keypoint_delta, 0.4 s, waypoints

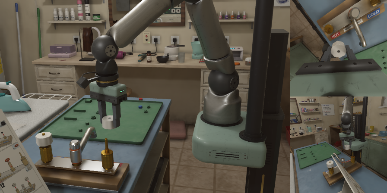R -118 368 869, 0 100 0, -80 0 61, 45. Base. Camera 538, -1 32 95, 100 3 0

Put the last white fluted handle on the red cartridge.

R494492442495500510505500490 B500500500
